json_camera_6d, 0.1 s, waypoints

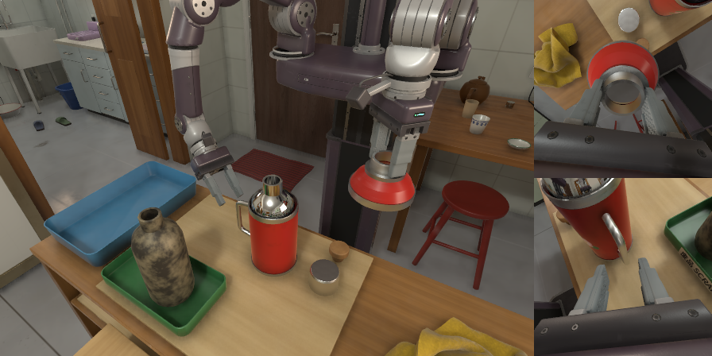R -95 47 786, 48 87 -11, -79 37 -48, 42. L 215 -31 556, 3 82 57, -23 -55 80, 53. Base. Camera 627, -2 -82 -57
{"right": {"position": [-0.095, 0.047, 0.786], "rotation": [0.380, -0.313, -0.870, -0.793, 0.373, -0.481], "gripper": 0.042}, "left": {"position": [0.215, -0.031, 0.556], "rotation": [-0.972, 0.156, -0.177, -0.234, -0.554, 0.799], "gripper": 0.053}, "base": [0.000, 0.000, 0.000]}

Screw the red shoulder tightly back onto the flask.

{"right": {"position": [-0.075, 0.087, 0.782], "rotation": [0.382, -0.312, -0.870, -0.795, 0.369, -0.482], "gripper": 0.042}, "left": {"position": [0.145, -0.020, 0.537], "rotation": [-0.974, 0.151, -0.169, -0.225, -0.555, 0.801], "gripper": 0.043}, "base": [0.000, 0.000, 0.000]}
